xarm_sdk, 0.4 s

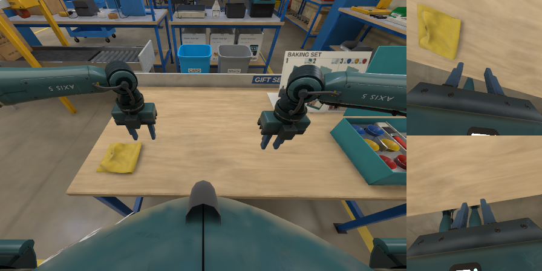R 397 -208 176, 1 1 -100, 2 -100 -1, 29. L 446 200 163, 0 3 -100, 7 -100 -3, 49. Base. Head 0 49. Camera 108 0 550, 66 0 -75, 0 -100 0
right.set_servo_cartesian([397.1, -208.3, 175.6, -179.7, -0.5, 1.2])
right.set_gripper_position(225)
left.set_servo_cartesian([446.2, 200.5, 162.7, -178.3, 0.2, 4.3])
left.set_gripper_position(377)
base.move(0.0, 0.0, 0.0)
head.move(0.0, 48.8)

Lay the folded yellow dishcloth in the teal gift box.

right.set_servo_cartesian([397.0, -208.6, 175.6, -179.7, -0.5, 1.2])
left.set_servo_cartesian([445.8, 200.1, 162.9, -178.3, 0.2, 4.3])
base.move(-2.8, 42.7, 0.1)
head.move(0.2, 48.8)
